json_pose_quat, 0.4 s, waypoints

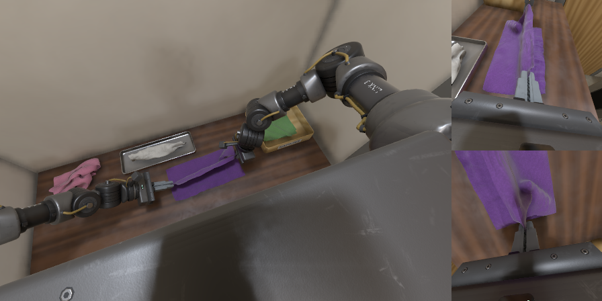R 437 -197 65, 17 9 -98, 99 -1 17, 2. L 407 104 72, 3 -86 -51, -100 1 -8, 2. Base. Camera 110 -22 820, 43 -16 -89, -34 -94 0
{"right": {"position": [0.437, -0.197, 0.065], "rotation": [0.028, 0.704, 0.704, 0.089], "gripper": 0.002}, "left": {"position": [0.407, 0.104, 0.072], "rotation": [0.327, 0.598, -0.630, 0.373], "gripper": 0.002}, "base": [0.000, 0.000, 0.000]}

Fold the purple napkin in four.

{"right": {"position": [0.421, -0.198, 0.035], "rotation": [0.047, 0.701, 0.703, 0.111], "gripper": 0.003}, "left": {"position": [0.391, 0.104, 0.037], "rotation": [0.325, 0.598, -0.631, 0.373], "gripper": 0.003}, "base": [0.000, 0.000, -0.001]}
